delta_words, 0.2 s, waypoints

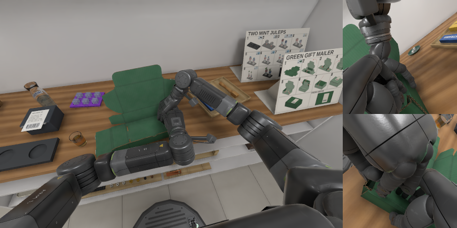R 2 541 420, 17 98 6, -92 18 -34, 35, tips 15 26 124, 21 76 125, 4 76 126, -13 72 122, -28 69 110. L 25 500 373, -6 87 49, 13 49 -86, 0, tips 21 -44 80, 17 -49 125, 6 -44 75, -10 -40 66, -22 -39 60. Base. Head -12 48. Camera 1385, 0 77 64, 100 -1 0

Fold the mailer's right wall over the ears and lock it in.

R left 2 up 1 tipaway 0 close 14t500502499i500500500m500500500r500500500l500500500 L left 4 down 14 tipnear 1 tipleft 1t500501501i499499500m500500500r500500500l500500500 B500500500
